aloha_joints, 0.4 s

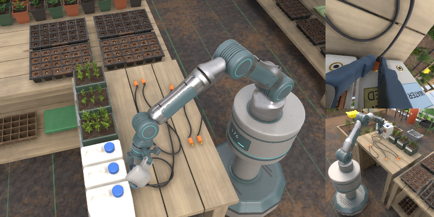R joints -1 41 74 19 45 6, 771 76 909, 35 23 -91, 22 92 32, 12. Torso joints 53. Base. Camera 966 597 1973, -34 -56 -76, -86 52 0
[-0.024, 0.720, 1.293, 0.330, 0.777, 0.112, 0.14, 0.053, 0.000, 0.000, 0.000]

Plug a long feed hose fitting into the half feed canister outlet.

[-0.026, 0.697, 1.331, 0.331, 0.752, 0.105, 0.01, 0.053, 0.001, 0.000, -0.001]
